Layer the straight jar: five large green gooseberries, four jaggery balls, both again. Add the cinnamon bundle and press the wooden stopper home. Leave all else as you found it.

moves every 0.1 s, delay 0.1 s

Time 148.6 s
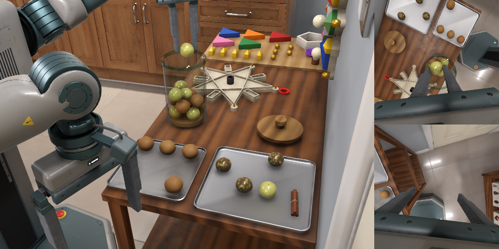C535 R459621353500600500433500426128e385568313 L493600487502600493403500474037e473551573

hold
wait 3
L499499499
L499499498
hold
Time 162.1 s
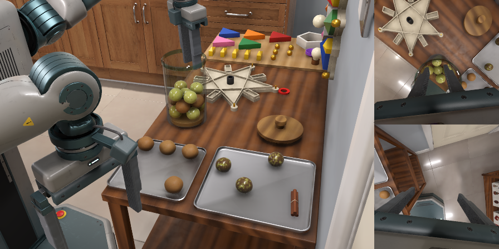C535 R459621353500600500433500426128e385568313 L497611496506600503550500413043e469545575

L472461469499500501500e501469475
L461478456
L455493449499500502500
L454511448
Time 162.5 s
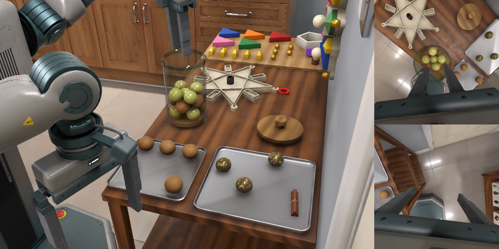C535 R459621353500600500433500426128e385568313 L487602485506600503550500414043e469535567

L457524449499500502509
L462538453498500502500e519491453
L466547458498500502500
L470554462498500502500
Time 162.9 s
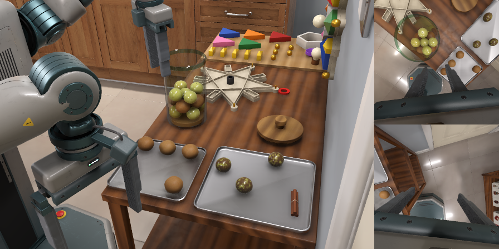C535 R459621353500600500433500426128e386568313 L474612469504600502550500414052e474531551

L472558465498500502500
L475561468498500502500
L477561471498500502500e525521454
L482556478498500502500e521522460
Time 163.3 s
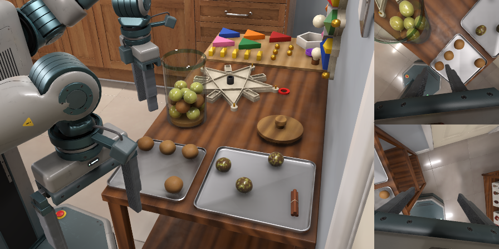C535 R459621353500600500433500426128e385568313 L466631458502600502550500414052e482535535

L487547484498500502500
L492531492
hold
hold
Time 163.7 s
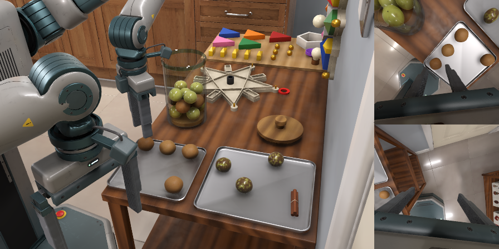C535 R459621353500600500433500426128e385568313 L463643454500600500550500414052e486540528

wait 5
L500500501
hold
hold
L499512501
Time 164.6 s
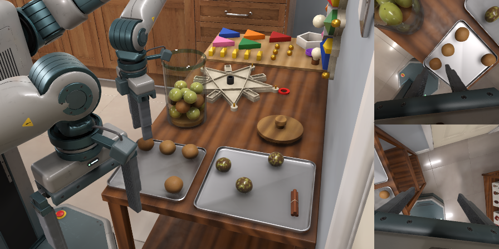C535 R459621353500600500433500426128e385568313 L463644454500600500550500414052e486541528

L498524502
L498531502
L498530502
L498520502
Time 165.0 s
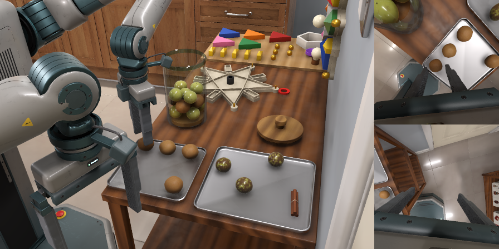C535 R459621353500600500433500426128e385568313 L463651455500600500550500414052e489546525

hold
hold
L499500501500500500497
L499500501500500500496
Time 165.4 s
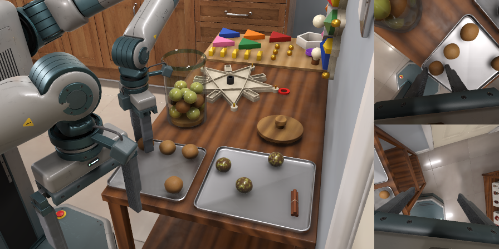C535 R459621353500600500433500426128e385568313 L462655455500600500550500414052e490548525

hold
L500499500500500500497
hold
L499499500500500500497
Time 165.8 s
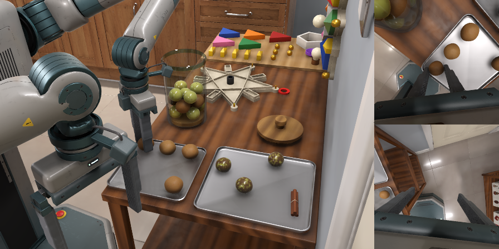C535 R459621353500600500433500426128e385568313 L462655455500600500550500414045e490548525

hold
hold
L499497501
L499484501
L500468501e491481510
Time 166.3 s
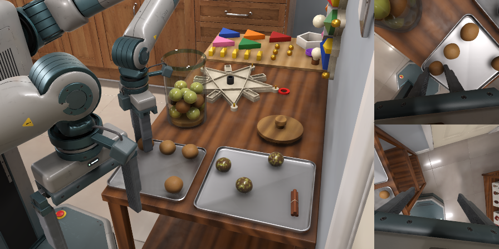C535 R459621353500600500433500426128e385568313 L462654455500600500550500414043e489547525

L501451503500496500500e484470514
L503441506501492500500
L507437512501488499500
L511436517501486499500
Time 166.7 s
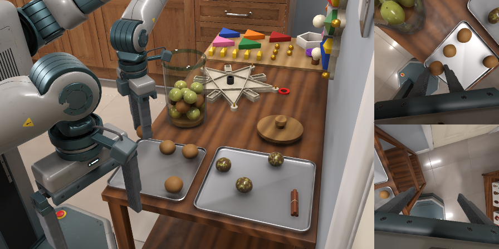C535 R459621353500600500433500426128e385568313 L463639456500600501555500416043e484537532

L514437521502485499500
L516437523502485499500
L517438525502485499500e475479533
L518440528502485499500e476483534
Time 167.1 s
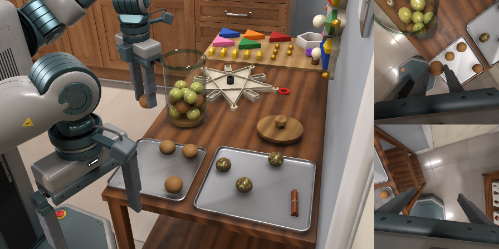C535 R459621353500600500433500426128e385568313 L468619462501600502568501427043e476529544

L522447534502485499500e477489536
L527456541501485499500e480498539
L532470548501485499500
L535482553502485499500
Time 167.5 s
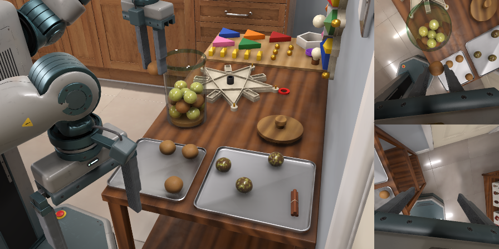C535 R459621353500600500433500426128e385568313 L476603473502600503579501439043e469527557

L536493556502486498500
L536498554502486498500
L532501549502487498500e491520531
L526502540502489498500e492515523
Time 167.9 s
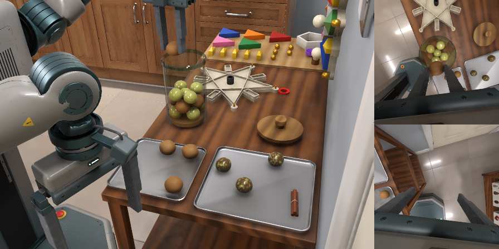C535 R459621353500600500433500426128e385568313 L488600490502600505588500452043e466535571

L516501526
L508500513
hold
hold
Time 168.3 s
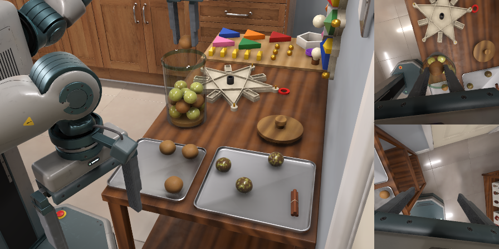C535 R459621353500600500433500426128e385568313 L494600498503600506591500459043e464537575

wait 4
L498499500
hold
hold
L498511500500498500500
L497524500500495500500
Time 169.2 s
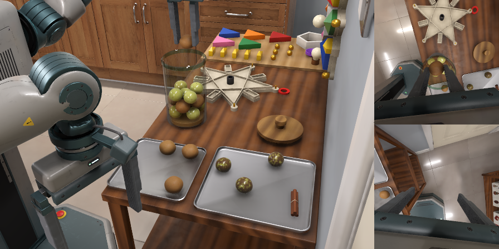C535 R459621353500600500433500426128e385568313 L494600499503600507591500459043e464537575

L497539501500493501500
L497547502500492500500e513527505
L498550502500493500500
L498549502499495500500
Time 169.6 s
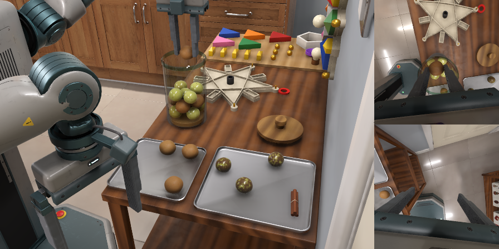C535 R459621353500600500433500426128e385568313 L493613499502600507594500466043e468544576

L499542502
L499533501
L498521501
L498511500500500500505e505509499
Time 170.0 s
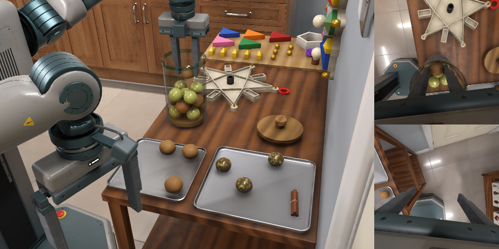C535 R459621353500600500433500426128e385568313 L493626499502600506595500469043e470550577

L499504500
L499501500
hold
hold
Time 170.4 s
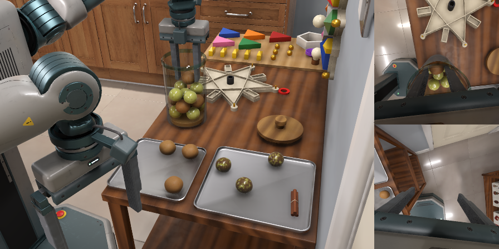C535 R459621353500600500433500426128e385568313 L493629499502600507595500469048e471552577

hold
L499487499500500499500
L498474498
L498460497
L498453497
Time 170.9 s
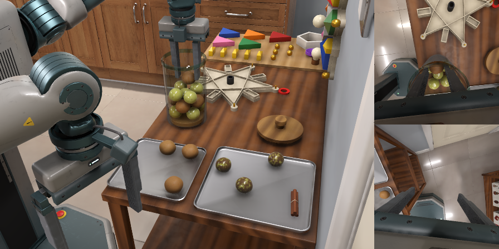C535 R459621353500600500433500426128e385568313 L493624499502600506595500469048e470550577

L498449497
L497449494501501500500e495474489
L495455478500507501500
L493464460500513501500
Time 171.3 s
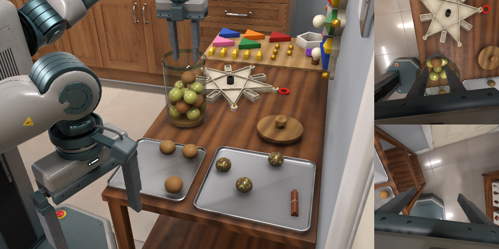C535 R459621353500600500433500426128e385568313 L493609498503600506595500469048e468542574

L492478443500519501500
L491492433500521501500
L491505430499522502500e524483439
L491515430498522502504
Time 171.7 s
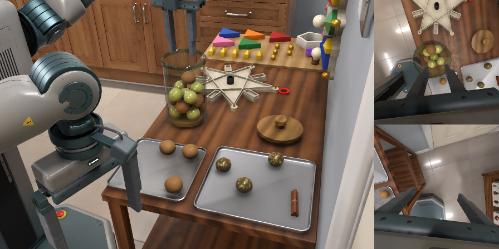C535 R459621353500600500433500426128e385568313 L490602480503600506587501451048e474534557

L491523432498523502500
L492529435498523501500
L493534436498523501500
L493537438498522501500
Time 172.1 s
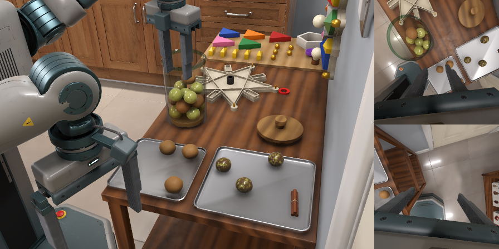C535 R459621353500600500433500426128e385568313 L488609458502600505572502430052e481534537

L494539438498522501500e520517439
L494539439498522501500
L494539439498523501500
L494539440498523501500
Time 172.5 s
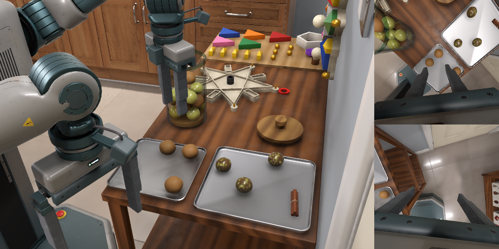C535 R459621353500600500433500426128e385568313 L486622438501600503552502415052e487540517

L494541442498522501500
L494542446498522500500e508530446
L495541457498519500500e506529456
L497538470498516500500e505526469
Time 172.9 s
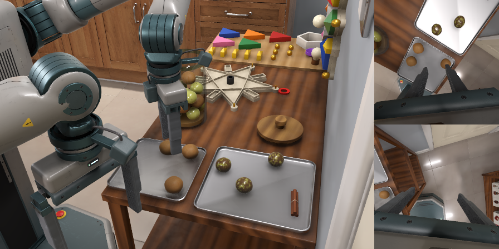C535 R459621352500600500433500426128e385568313 L483635419500600502529502404052e489549499

L498527484498510500500
hold
hold
hold
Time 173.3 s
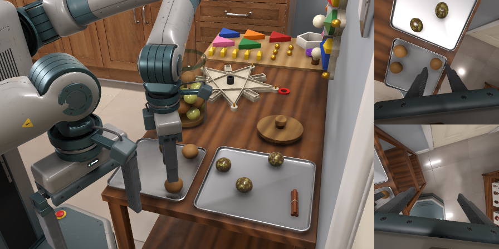C535 R459621353500600500433500426128e385568313 L483643413500600501518501402052e490553495

hold
L500499501
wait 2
L500499502
hold
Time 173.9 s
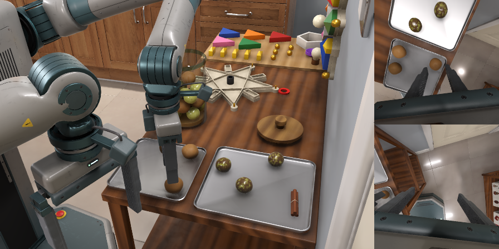C535 R459621352500600500433500426128e385568313 L483644413500600500518500402052e490553495

L500499502
L500499502
hold
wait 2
L499512501500501500500
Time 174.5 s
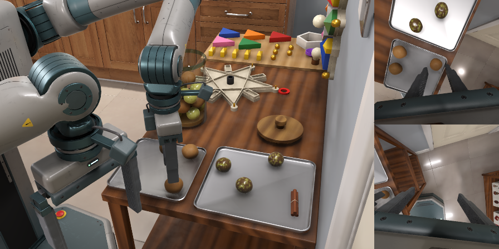C535 R459621353500600500433500426128e385568313 L483644414500600500518500402052e490553495

L498524502
L497532502
L498529502
L498520501
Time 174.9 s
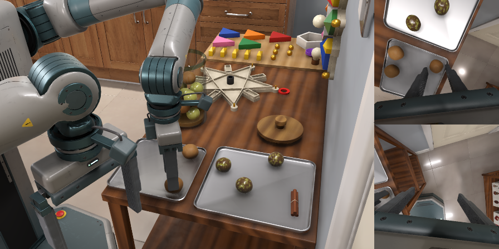C535 R459621352500600500433500426128e385568313 L483652414500600501517501402052e492558494

hold
hold
L499500501499500500497
hold
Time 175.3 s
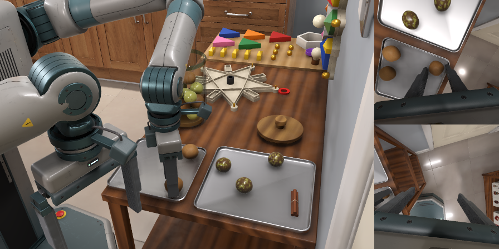C535 R459621353500600500433500426128e385568313 L482655414500600500517500402049e492560494

L499499501499500500497
hold
L499499501500500500497
hold
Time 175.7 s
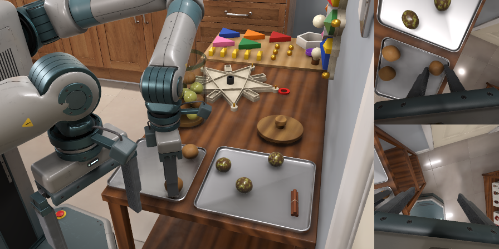C535 R459621353500600500433500426128e385568313 L482655414500600500517500402043e492560495

L500499501500500500497
hold
L500496501
L499483501
L499467502e495480503
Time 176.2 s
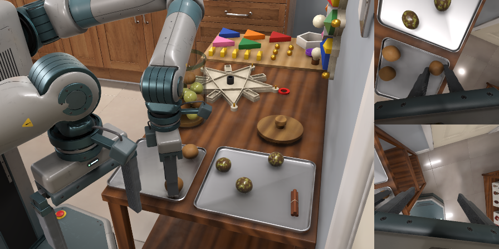C535 R459621352500600500433500426128e385568313 L482654414500600500517500402042e492559495

L500451508500503499500e494472512
L501443518500506499500e493468522
L502444532500509499500
L504449544500510499500
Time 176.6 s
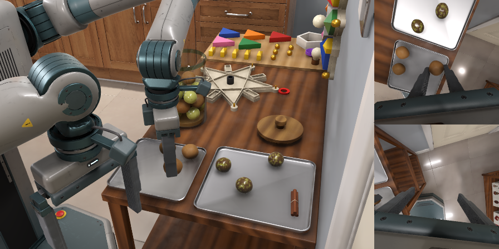C535 R459621352500600500433500426128e385568313 L483637418501600500512499401042e490549501

L505454552500510499500
L505457556500510498500
L504458557500510498500
L504459558500510498500
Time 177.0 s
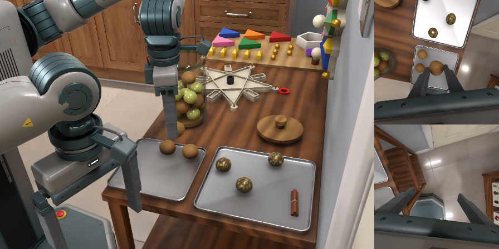C535 R459621353500600500433500426128e385568313 L485623435503600499501499400042e488543520

L504458557500510499500e486489558
L505459558501510499500e484490556
L506460559501510499500
L507463560501510499500
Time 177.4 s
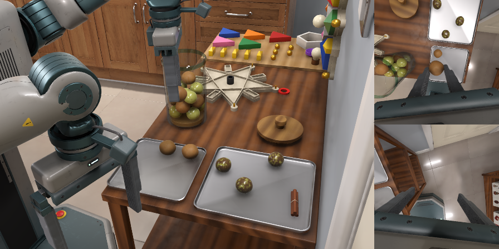C535 R459621353500600500433500426128e385568313 L487610454504600498489498401042e484540540

L509469562501510499500
L512475563501510498500
L514483565501510498500e480515554
L516490564501510498500e480519552
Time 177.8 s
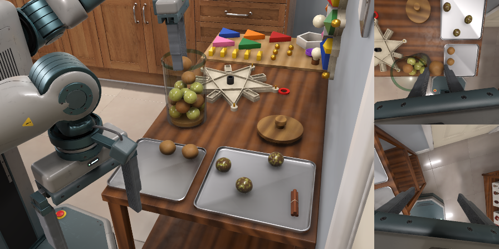C535 R459621353500600500433500426128e385568313 L491601474506600497478499402042e478543559

L516496557501509499500e482519544
L514499547501507499500
L509500530
L504499515
